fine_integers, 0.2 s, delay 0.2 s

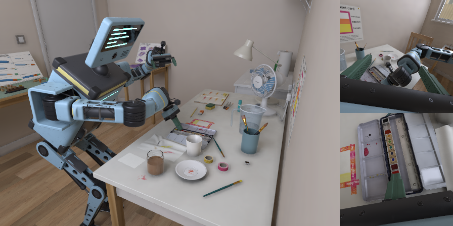R 543 105 27, 55 -10 -83, -17 -99 0, 0. L 418 236 342, 48 -86 -19, -88 -48 -6, 110. Base. Camera 809 -936 573, -27 88 -39, 96 29 -1
54281,10499,2699,29446,-2544,9004,0,41767,23588,34194,17295,-10875,14808,11000,0,0,0

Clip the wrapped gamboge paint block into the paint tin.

54554,9446,4666,29488,-2382,8920,25,41830,23609,34175,17296,-10870,14803,11000,0,2,0
